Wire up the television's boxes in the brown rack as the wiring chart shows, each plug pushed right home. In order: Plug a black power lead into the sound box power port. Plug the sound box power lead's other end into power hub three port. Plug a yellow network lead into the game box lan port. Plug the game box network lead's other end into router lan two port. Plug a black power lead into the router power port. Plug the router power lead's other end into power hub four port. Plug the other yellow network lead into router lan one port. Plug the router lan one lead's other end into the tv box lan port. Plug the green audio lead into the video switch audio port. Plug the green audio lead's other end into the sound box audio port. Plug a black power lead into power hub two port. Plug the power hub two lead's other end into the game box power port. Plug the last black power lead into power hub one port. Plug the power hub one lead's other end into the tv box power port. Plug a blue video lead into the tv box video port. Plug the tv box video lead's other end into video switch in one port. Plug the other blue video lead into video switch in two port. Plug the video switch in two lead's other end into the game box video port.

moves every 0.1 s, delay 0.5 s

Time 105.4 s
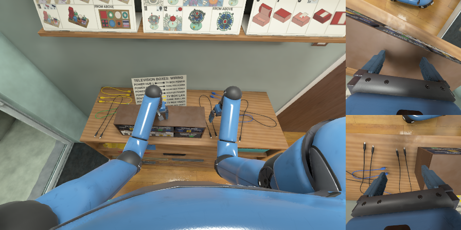C559 R566684350500600500401500483094e553651276 L476684352500600500401500483094e455642276

hold
R499499497501500500500 L500498495502500500500
R498499492504499501500 L500496488505501501500
R496498484507499501500 L501494478510502502500
R495497477510499502500 L501492468514503502500
R491498471513498502500 L501492458518505502500
R487501466515497503500 L501495449521507502500
R483504467514497503500 L501501448520509502500
R481507471512498503500 L501507454517509501500
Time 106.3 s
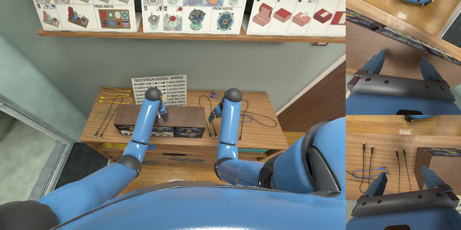C559 R565684346499600506402500482094e553652269 L476682346499600508401500484094e454646268

R482508478509498502500 L501511464513508500500
R486508485507498502500 L501511474509506500500
R491506492504499501500 L501508485505504500500
hold
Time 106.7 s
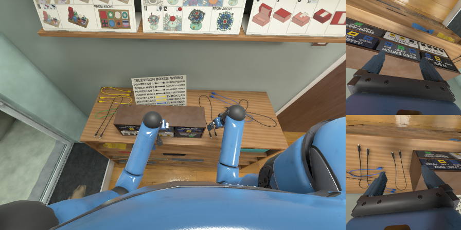C559 R560684334494596526402500479094e548654245 L476680327498593536400500494094e446654238

hold
hold
R500500500500499500460 L499500500500501500460
R499499499499494499460 L497500498498505501460
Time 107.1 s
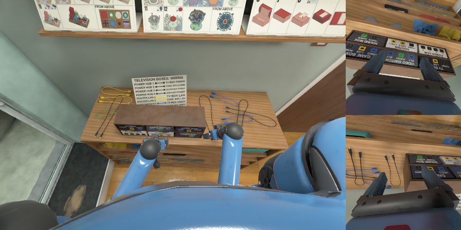C559 R554687326491593536403500476094e545652229 L477684315502587550400500504094e436653220

R498499499498488497460 L494499497496509503460
R497498500497482495500 L491497498495514504460
R497497500496477493500 L489497497494518505460
R496497500496473492460 L488497497493521507460
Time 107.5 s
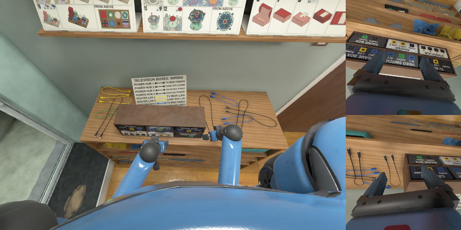C559 R554687326491593536403500476094e545652228 L477685314502587550400500505094e435653219

R496496500497471492460 L487496496493522509500
R496496499498471491470 L486496495494522510500
R496496499499471490500 L486496495495523510500
R496497498500471490500 L486496496495523510500
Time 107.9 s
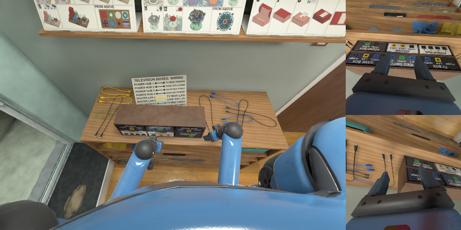C559 R553686326490595530413506452065e546653233 L473684313507590543403495525047e437653219

R496496499502471491500 L485496496496522511500
R496496500503471491500 L485496495497522511500
R496496499503472491500 L486496495499521511500
R496497499504475493500 L488496496500519510500
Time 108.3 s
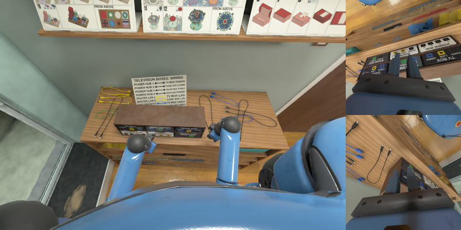C559 R551685326491597522443514419021e548653237 L467682311506595532419487557021e439654221

R496497499504478495500 L490497497500516509500
R497498499504482496500 L491498497500513507500
R498498500503487497500 L493498498500510505500
R499499500502493498500
